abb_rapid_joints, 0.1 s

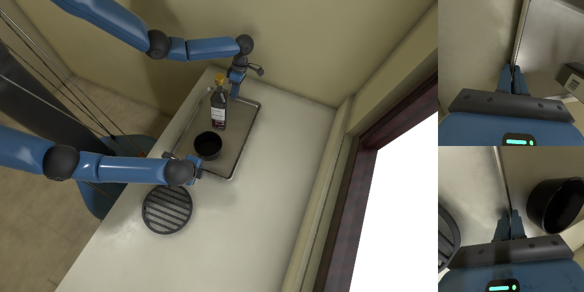R joints -23 29 62 23 -83 19, 560 82 18, -2 41 -91, -5 91 41, 9. L joints 35 35 54 15 -98 149, 539 465 17, 2 -30 -95, 5 -95 30, 9. Torso joints 614. Camera 766 -146 828, -19 39 -90, 90 44 0
T_ROB_R: MoveAbsJ [-22.9,29.0,62.5,23.1,-83.3,18.8], vmax, fine, tool0;
T_ROB_R: g_MoveTo 9.0;
T_ROB_L: MoveAbsJ [34.7,34.7,54.4,14.9,-98.1,149.3], vmax, fine, tool0;
T_ROB_L: g_MoveTo 8.9;
Set_torso [613.7];

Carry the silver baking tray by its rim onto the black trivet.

T_ROB_R: MoveAbsJ [-23.0,28.9,63.0,23.4,-83.4,19.1], vmax, fine, tool0;
T_ROB_R: g_MoveTo 0.0;
T_ROB_L: MoveAbsJ [34.5,34.4,55.4,15.0,-98.6,149.7], vmax, fine, tool0;
T_ROB_L: g_MoveTo 0.0;
